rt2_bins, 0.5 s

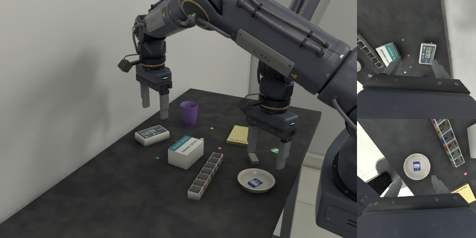R 307 92 77, 2 5 -100, 97 -25 1, 80. L 631 131 123, 1 0 -100, 97 -25 1, 84. Camera 1 771 527, 58 -69 -44, -77 -64 -2

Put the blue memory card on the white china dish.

0 116 113 164 128 128 128 69 128 128 128 128 128 128 61
